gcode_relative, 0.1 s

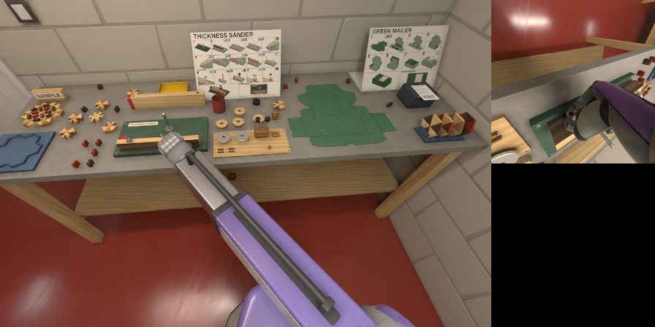R 515 614 46, 88 -2 -47, -33 69 -64, 0, tips 15 38 122, 15 64 122, 7 33 70, -8 29 64, -17 31 57. Base. Camera 26 198 729, 57 20 -80, 33 -94 0

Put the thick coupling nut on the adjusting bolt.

G91 G1 X0.8 Y0.1 Z-0.1
M100 (thumb) -1.1 -2.3 0.8
M100 (index) -0.3 2.4 1.0
